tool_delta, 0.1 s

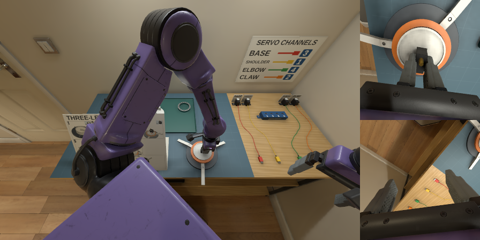R 345 364 79, 0 100 0, -73 0 68, 94. L 127 613 294, -1 100 0, 6 0 100, 19. Base. Head 43 52. Camera 1480, 0 79 62, 100 0 0

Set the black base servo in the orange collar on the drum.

R500500500 L500500507500500500481 B500500500 E500500
